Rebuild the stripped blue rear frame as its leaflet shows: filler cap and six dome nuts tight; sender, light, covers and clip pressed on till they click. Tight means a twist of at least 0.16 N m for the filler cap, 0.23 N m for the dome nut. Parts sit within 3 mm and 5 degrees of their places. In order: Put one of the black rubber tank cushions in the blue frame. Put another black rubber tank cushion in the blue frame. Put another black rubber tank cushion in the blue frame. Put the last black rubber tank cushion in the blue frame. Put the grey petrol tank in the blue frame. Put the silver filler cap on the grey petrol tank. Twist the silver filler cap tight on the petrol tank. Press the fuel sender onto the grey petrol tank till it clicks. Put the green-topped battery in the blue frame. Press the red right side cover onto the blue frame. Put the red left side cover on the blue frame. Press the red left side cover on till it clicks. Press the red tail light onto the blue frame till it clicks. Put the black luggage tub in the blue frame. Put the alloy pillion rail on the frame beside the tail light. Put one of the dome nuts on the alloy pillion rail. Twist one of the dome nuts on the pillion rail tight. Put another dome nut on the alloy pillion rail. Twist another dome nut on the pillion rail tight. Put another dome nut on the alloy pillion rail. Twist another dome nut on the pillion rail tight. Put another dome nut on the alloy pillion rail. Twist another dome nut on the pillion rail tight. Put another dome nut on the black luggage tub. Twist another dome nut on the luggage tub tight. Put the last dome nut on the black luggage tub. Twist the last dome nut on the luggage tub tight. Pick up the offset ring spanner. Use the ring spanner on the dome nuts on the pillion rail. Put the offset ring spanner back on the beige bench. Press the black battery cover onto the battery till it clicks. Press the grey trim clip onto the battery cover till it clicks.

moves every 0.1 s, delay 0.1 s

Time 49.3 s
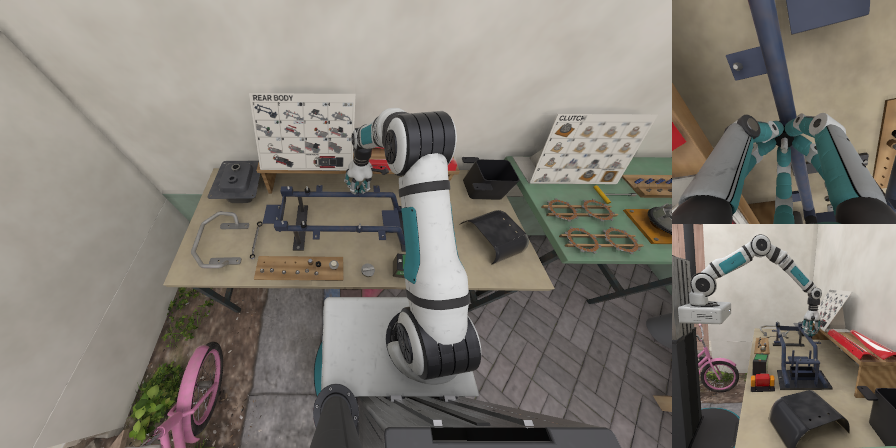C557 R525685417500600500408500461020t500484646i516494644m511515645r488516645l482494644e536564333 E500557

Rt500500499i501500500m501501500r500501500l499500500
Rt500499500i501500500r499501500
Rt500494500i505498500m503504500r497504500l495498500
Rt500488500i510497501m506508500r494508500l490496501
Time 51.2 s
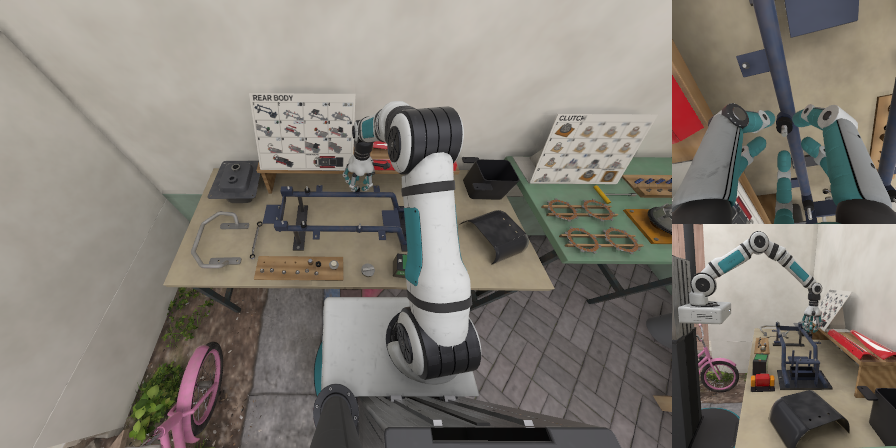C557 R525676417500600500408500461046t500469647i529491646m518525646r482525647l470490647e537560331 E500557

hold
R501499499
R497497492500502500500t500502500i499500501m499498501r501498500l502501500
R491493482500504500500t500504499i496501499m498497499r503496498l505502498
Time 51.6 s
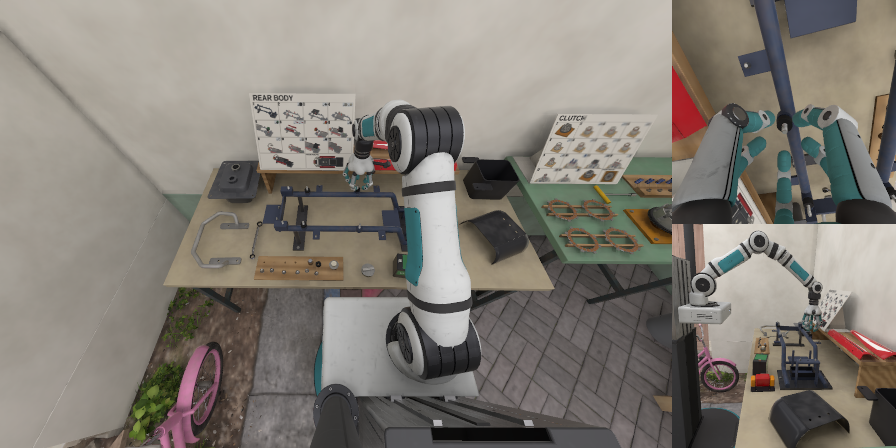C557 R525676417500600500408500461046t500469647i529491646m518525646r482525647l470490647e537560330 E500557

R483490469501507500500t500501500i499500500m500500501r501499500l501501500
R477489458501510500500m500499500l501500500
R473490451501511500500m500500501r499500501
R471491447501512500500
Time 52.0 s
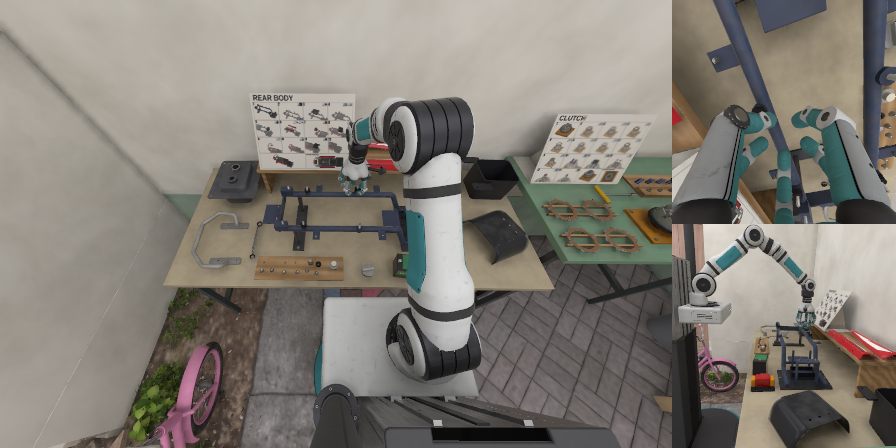C557 R518673405500600501404501471042t500471647i527491646m517524647r483524646l472491646e534552322 E500557

R470492445500513500500
R469494445500513500500
R469496445500513500500
R469498445500513500500
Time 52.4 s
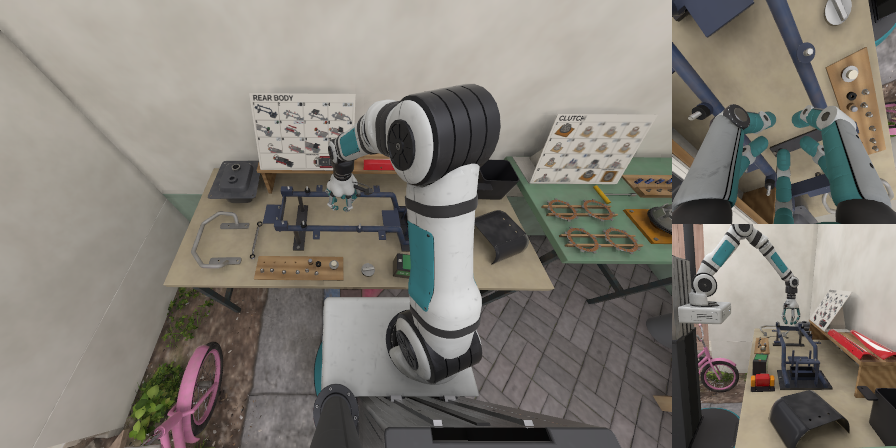C557 R504670383501600502401502489042t500471647i528491646m517523647r482523647l473491646e530542308 E500557

R469499445500513500500
R469499445500513501500
R471503448500512501500
R474509454500511500500
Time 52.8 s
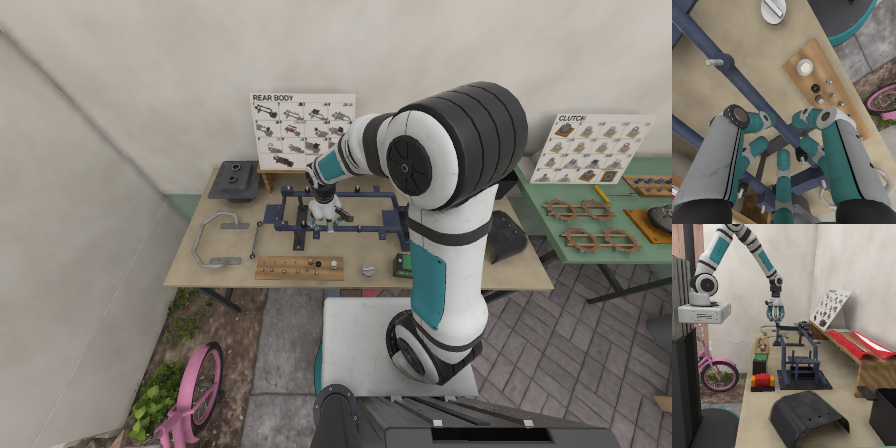C557 R491670360502600503400502509042t500471647i528491646m517523647r482523647l473491646e527536295 E500557

R480521464500509500500
R488534476500506501500
R494546488
R499555497
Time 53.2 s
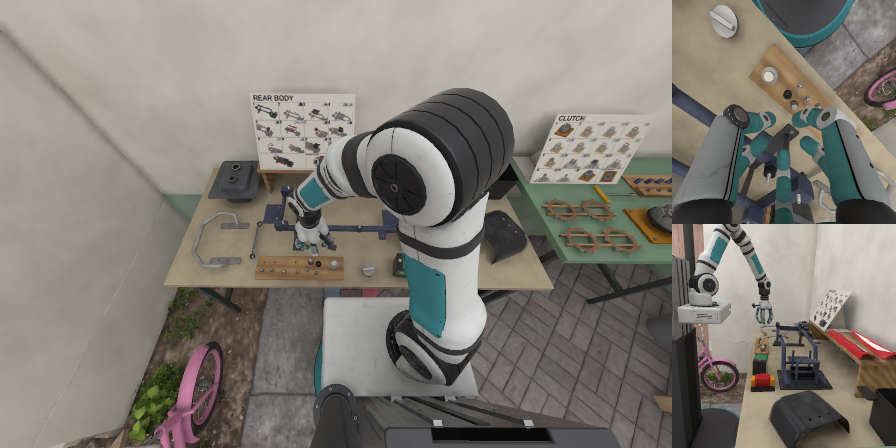C557 R481678345503600504402502522042t500471647i528491646m517523647r483523647l473491646e522537293 E500557

R501556501
R502551501
R502541501
R502530500
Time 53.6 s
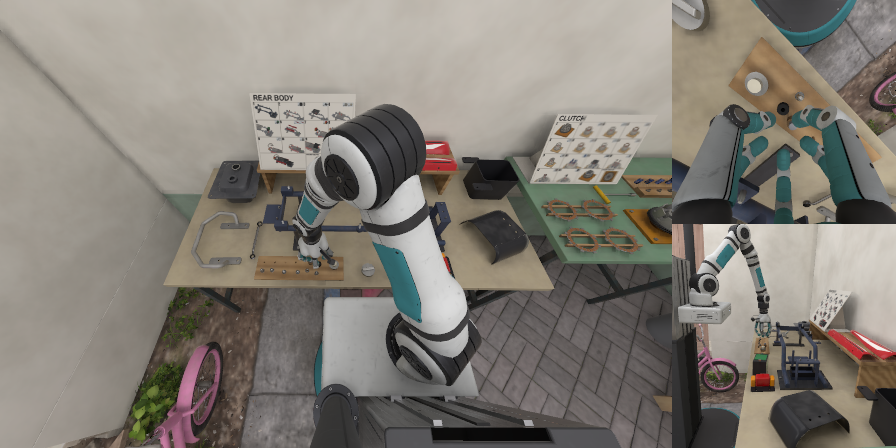C557 R481702344502600503403502522042t500471647i528491646m517523647r483523647l473491646e510548306 E500557

R502521500
R502514500
R501508500
R501503499
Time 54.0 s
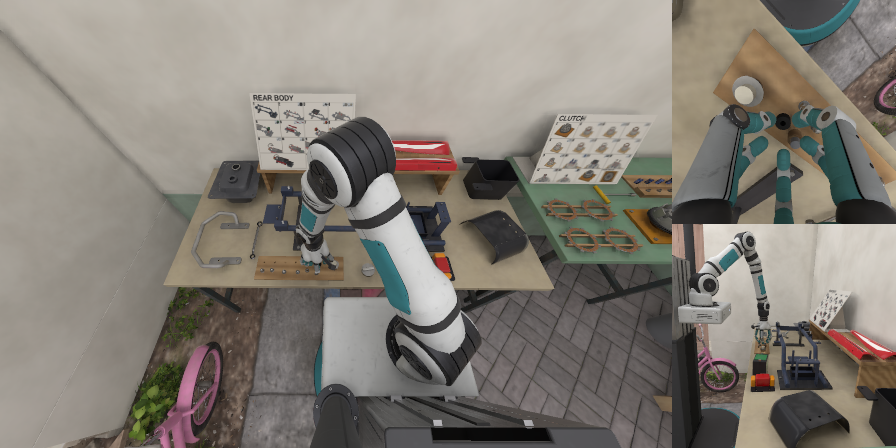C557 R482712344502600503403501522042t500471647i528491646m517523647r483523647l473491646e505555312 E500557

hold
R501499499
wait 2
R501502500t500504500i497501500m497496500r503497500l503501500
R501504501500501500500t500505500i496501500m496495500r504496500l504502500
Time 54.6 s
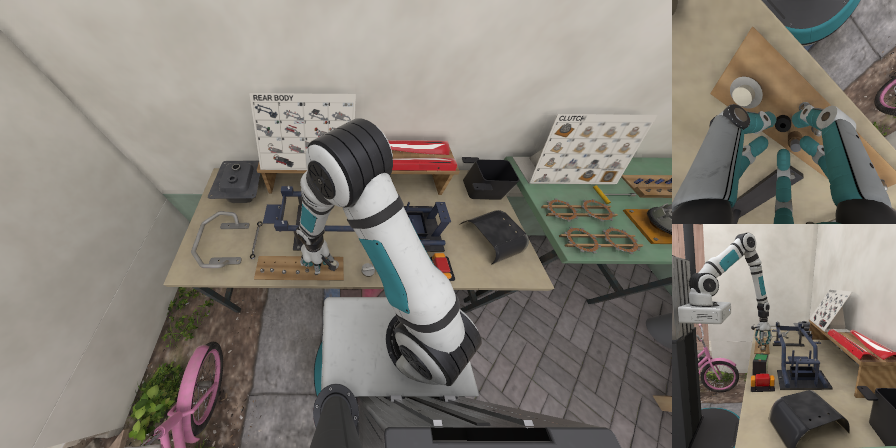C557 R481713345502600504402501522042t500471647i528491646m517523647r483523647l473491646e505556313 E500557

R501507500t500505500i496501500r504496500l504502500
R501509500t500504500i496502500m498497499r503497500l504502500
R501511500t500503499i497501499m497496498r502497498l503501499
R501511500t500506497i492503497m494492496r505493496l508502497
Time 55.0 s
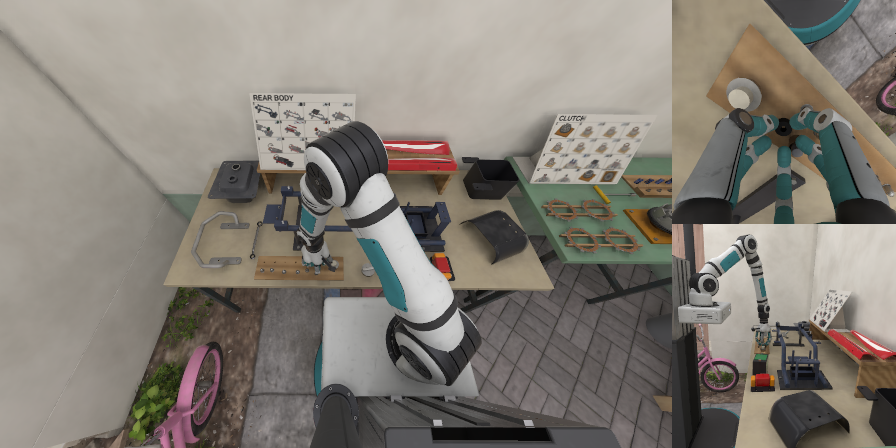C557 R482717345502600503403501523031t500476647i524492647m514519647r487519647l477493646e504559315 E500557

R501509499t500501500i498500500m500500501r500499500l501500500
R501506499t500501499i498501499m499499499r501498499l502501499
R501503499t500498502i502499502m503504502r498503502l498499502
Rr498503502
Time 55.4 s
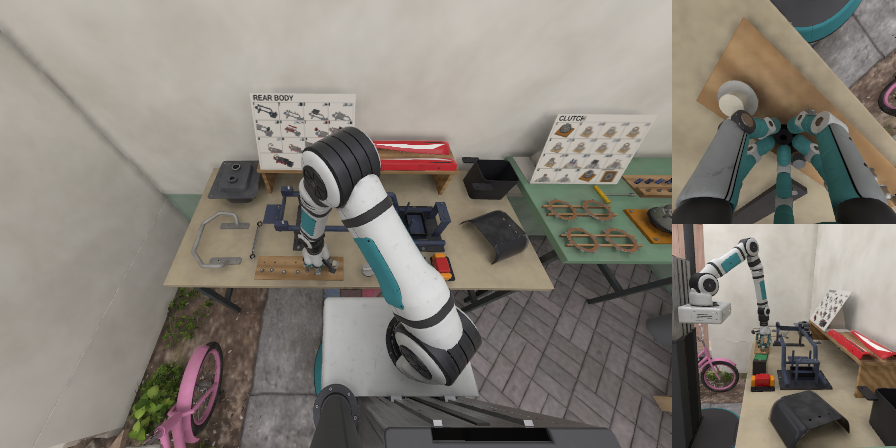C557 R482721345502600503403501523023t500480646i519494645m511515646r488515645l481494645e502562317 E500557

Rr498504502
hold
Rt500502500i500500501m500500501r501500501l502501500
Rt500506500i496501501m498497501r503496500l505502500
Rr504496500l505502500
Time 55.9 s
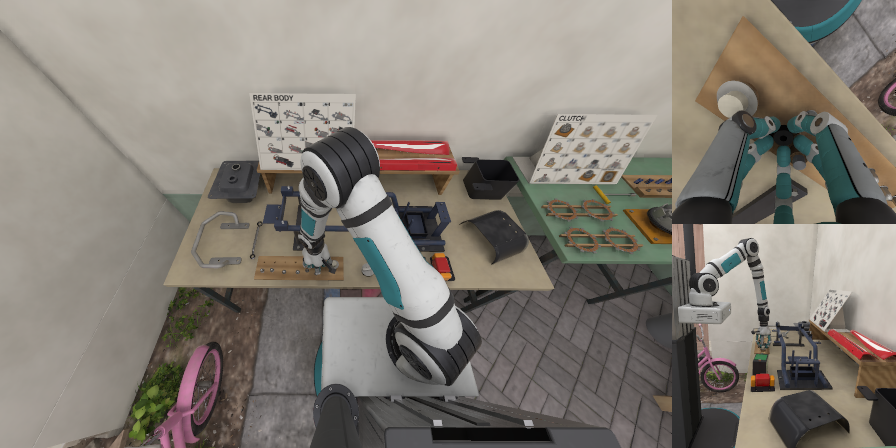C557 R482721345502600503403501523027t500479647i520494646m512517646r487518647l480493647e502562317 E500557

Rt500506500i495502500m497496500r504495500l506502500
Rt500502499i498501499m499498499r502498499l502501499
Rt500505497i493502496m496494496r505494496l507502496
Rt500509495i488504493m492490493r508490493l512504493
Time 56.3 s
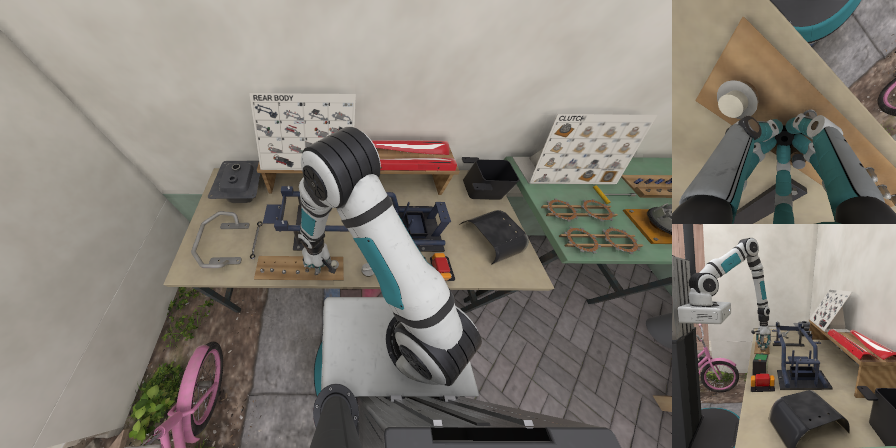C557 R482721345502600503403501523020t500483647i517494647m511515647r488515648l483495648e502562317 E500557

Rt500510494i486505492m491488492r510488491l515504491
Rr509489492l514504492
hold
hold
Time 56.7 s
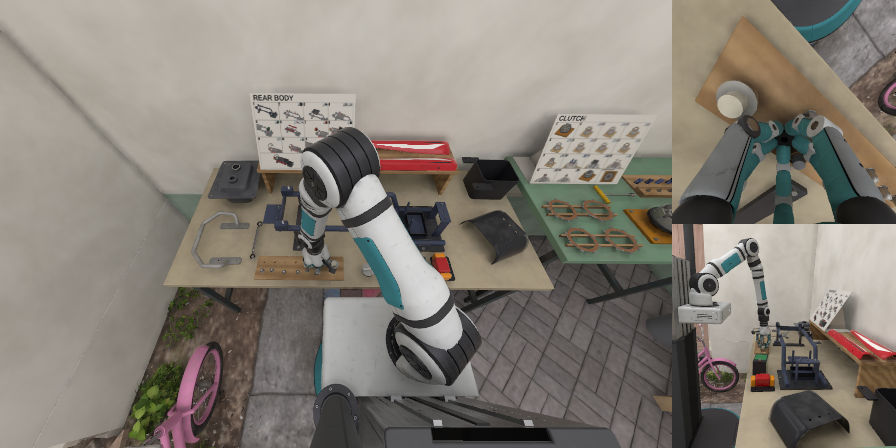C557 R482721345502600503403501523017t500485646i515495646m510514646r489513646l484495646e502562317 E500557

R501485499i488504493
R502468499
R503452500
R505445501
